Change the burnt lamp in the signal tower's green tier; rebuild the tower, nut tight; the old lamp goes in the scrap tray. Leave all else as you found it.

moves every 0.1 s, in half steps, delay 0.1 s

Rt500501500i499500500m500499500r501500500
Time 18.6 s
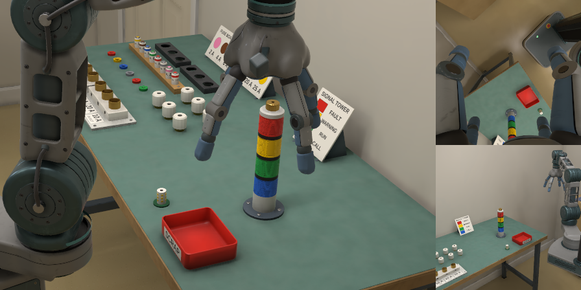C528 R520610468500600500443500582160t500407658i593500658m500593658r407500658e453571472

Rt500512500i488500500m500488500r512500500
hold
Rt500511499i489500499m500489499r511500499
Rt500510499i490500499m500490499r510500499
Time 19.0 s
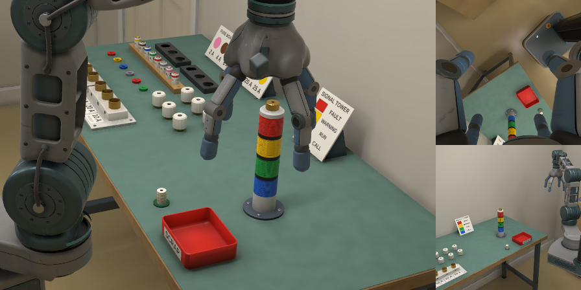C528 R520610468500600500443500582144t500419658i582500658m500582658r418500658e453571472

Rt500511500i489500500m500489500r511500500
Rt500513500i488500500m500488500r512500500
Rt500513500i488500500m500488500r512500500
Rt500512500i488500500m500488500r512500500
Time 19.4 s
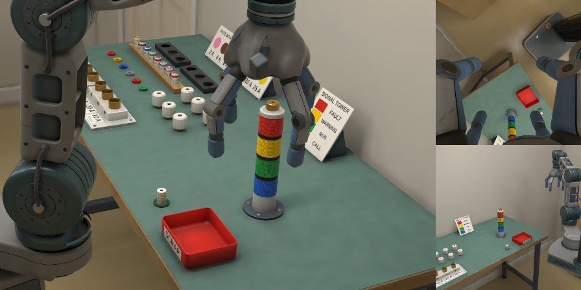C528 R520610468500600500443500582115t500434657i569500658m500569658r431500658e453571472

Rt500512500i488500500m500488500r512500500
Rt500512500i488500500m500488500r512500500 B502500506
Rt500512500i488500500m500488500r512500500 B505500519
Rt500512500i488500500m500488500r512500500 B508500535
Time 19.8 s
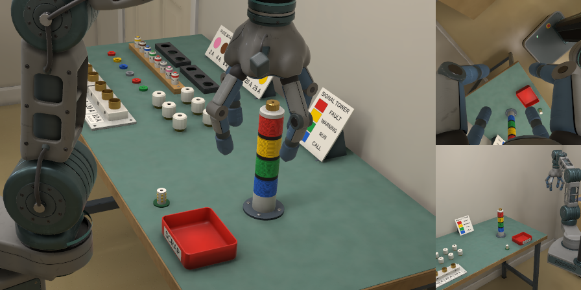C528 R520610469500600500442500581090t500447657i556500658m500556658r444500658e453571472

R501500504t500512500i488500500m500488500r512500500 B512501549
R499500504t500512500i488500500m500488500r512500500 B515501559
Rt500505500i488500500m500488500r512500500 B517501565
Rt500505500i494500500m500494500r506500500 B517501569
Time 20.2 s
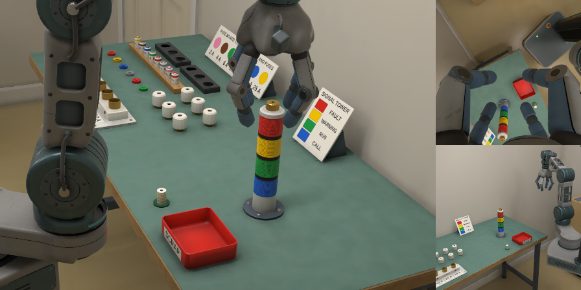C528 R525611493500600500430500571061t500462657i542500658m500542658r458500658e457571484

Ri494500500m500494500r506500500 B517501570
Rt500507498i490500497m500490497r510500497 B517501566
Rt500501500i497500500m500497500r503500500 B516501558
B513501548
